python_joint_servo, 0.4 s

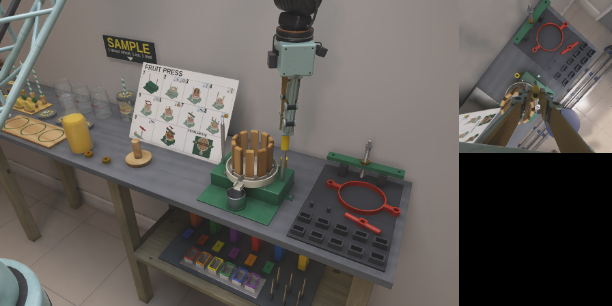R joints 22 35 95 0 51 36, 770 -301 248, -1 0 -100, -85 -53 0, 21. Torso joints 152. Camera -55 -586 737, 72 41 -56, 48 -88 -2
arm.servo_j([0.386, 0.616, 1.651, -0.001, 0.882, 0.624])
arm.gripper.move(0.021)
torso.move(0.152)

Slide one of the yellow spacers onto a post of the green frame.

arm.servo_j([0.386, 0.677, 1.701, -0.001, 0.765, 0.624])
arm.gripper.move(0.018)
